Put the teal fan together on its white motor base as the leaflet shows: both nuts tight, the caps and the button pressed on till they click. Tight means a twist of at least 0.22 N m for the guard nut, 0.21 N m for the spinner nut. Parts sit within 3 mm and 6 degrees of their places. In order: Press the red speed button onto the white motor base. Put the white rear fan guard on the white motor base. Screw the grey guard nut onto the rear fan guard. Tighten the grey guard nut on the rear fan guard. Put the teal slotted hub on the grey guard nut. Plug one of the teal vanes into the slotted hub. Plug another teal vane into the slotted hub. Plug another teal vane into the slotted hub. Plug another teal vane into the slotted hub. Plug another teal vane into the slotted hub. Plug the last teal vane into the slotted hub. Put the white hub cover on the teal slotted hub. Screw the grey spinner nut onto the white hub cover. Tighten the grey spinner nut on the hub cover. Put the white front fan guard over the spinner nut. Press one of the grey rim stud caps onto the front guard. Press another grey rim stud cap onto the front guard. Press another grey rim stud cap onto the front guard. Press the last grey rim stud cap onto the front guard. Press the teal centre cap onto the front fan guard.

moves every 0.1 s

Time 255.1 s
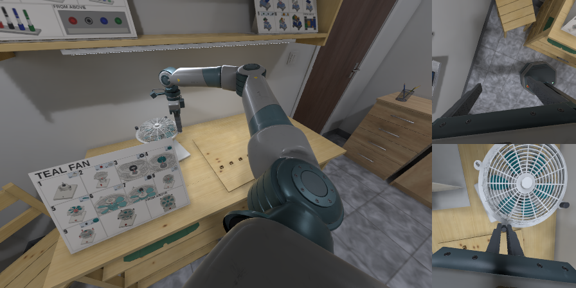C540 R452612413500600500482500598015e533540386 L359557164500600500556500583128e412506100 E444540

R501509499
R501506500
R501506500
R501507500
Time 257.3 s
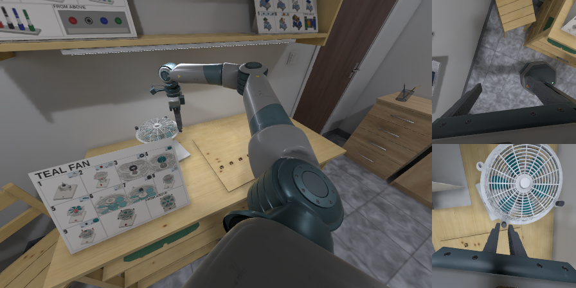C540 R453606413500600500482500598025e534538386 L359557164500600500556500583128e413506100 E444540

R549484504500506500500
R566500506499510500500
R576511507499513500500
R581517508499515500500
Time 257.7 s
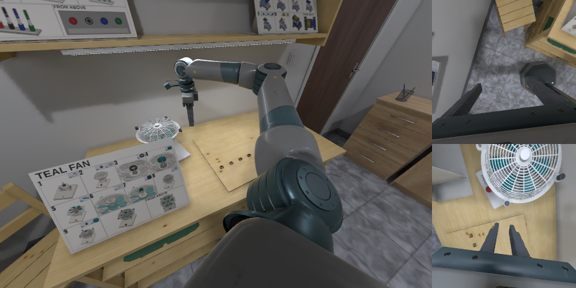C540 R472604415500600500492500600030e552540384 L359557164500600500556500583128e412506100 E444540

R583520507500515499500
R583520507500515499500
R583520506500515499500
R583520507500516500500
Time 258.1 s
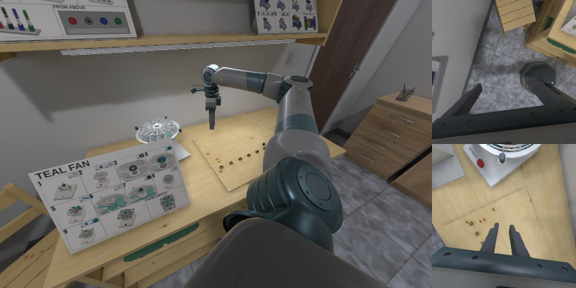C540 R496610417500600500507500600030e574549378 L359557164500600500556500583128e412506100 E444540

R583520507500516500500
R583520507500516500500e552526468
R583520507500515499500e546528468
R582520507500515499500
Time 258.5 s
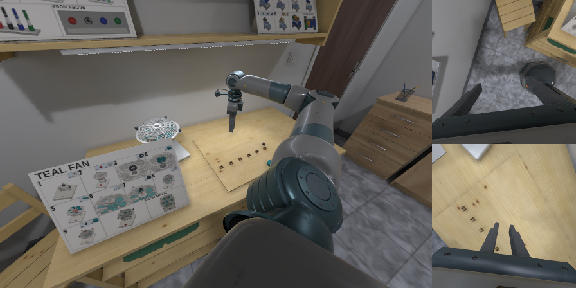C540 R527617420500600500528500596030e593558367 L358557164500600500556500583128e412506100 E444540

R582520507500516499500
R583520507500516499500
R582519506500516499500e532519467
R576519506500515500500e527517470
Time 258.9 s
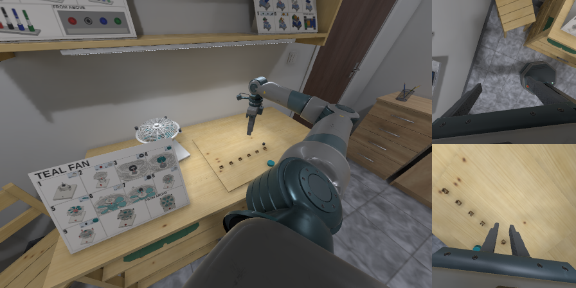C540 R554625423500600500545500590030e606566356 L358557164500600500556500583128e412506100 E444540

R567518505500515500500e521514475
R554519504500515499500e515510481
R541520503501515499500e510509487
R525520502501514499500
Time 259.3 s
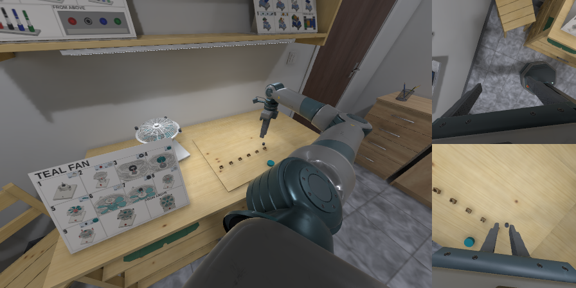C540 R572630425500600499558501582030e611570349 L358557164500600500556500583128e411506100 E444540

R512518500501511499500
R504513500
R501508499500503500500
hold
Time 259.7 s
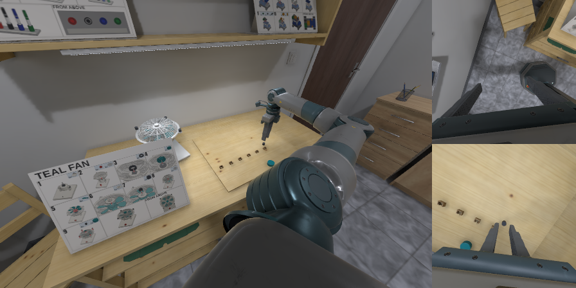C540 R577637425500600500567500574030e612571348 L358557164500600500556500583128e411506100 E444540

R500501499
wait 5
R500499499
hold
hold
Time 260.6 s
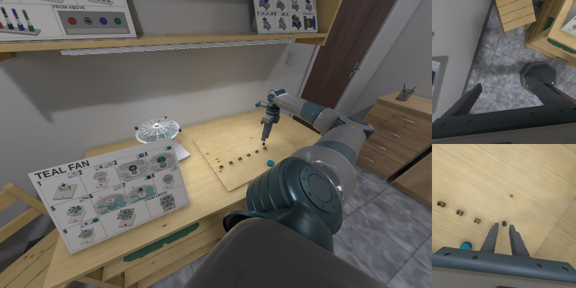C540 R576637425500600500567500574030e612571348 L358557164500600500556500583128e411506100 E444540

R500505499500505500500
R501511499501510500500
R502518499501511500500
R502521499500509500500
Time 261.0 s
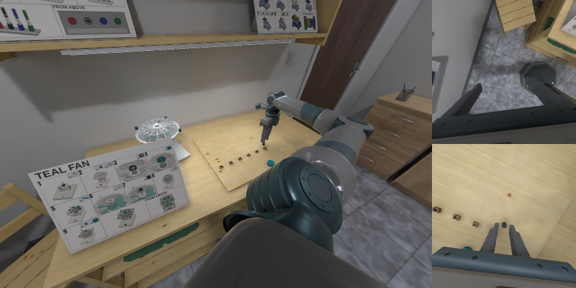C540 R577641425500600500574500567030e612571348 L358557164500600500556500583128e412506100 E444540

R502520499500506500500e499505500
R501516499
R500511499
R500507499
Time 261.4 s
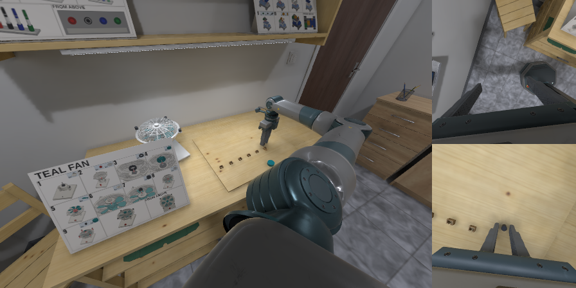C540 R577647425500600500577500564030e612572348 L358557164500600500556500583128e412506100 E444540

hold
R501501499500500500470
hold
hold
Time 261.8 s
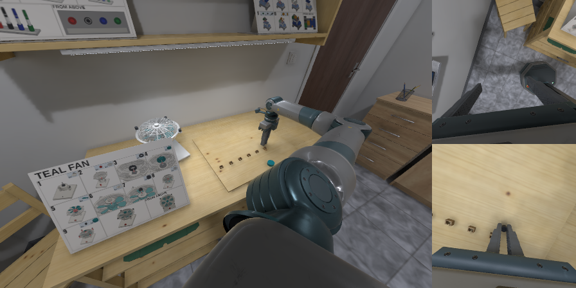C540 R577648425500600500577500564015e612572348 L358557164500600500556500583128e412506100 E444540

hold
R500498499
R500492499
R499485498
R495475497
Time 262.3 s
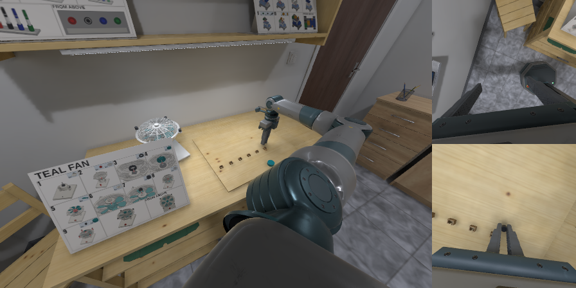C540 R577645425500600500577500564015e612572348 L358557164500600500556500583128e412506100 E444540

R487467495e499497502
R472463492500501500500e496497505
R458464489500503500500e492496510
R443470485500505500500e488493515
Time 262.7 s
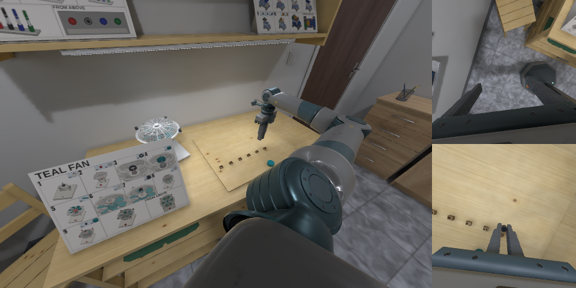C540 R567634423500600501578499563015e611571349 L358557164500600500556500583128e411506100 E444540

R432475482500506500500e483489521
R426478480500507500500e479485525
R424479478499507500500e474484528
R424480478499507501500
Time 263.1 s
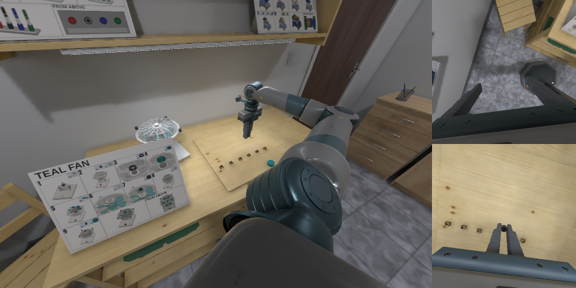C540 R542627416501600501582499557015e605567357 L358557164500600500556500583128e412506100 E444540

R423480479499507501500
R423481479500507501500
R423480479500508501500
R423480479500508501500
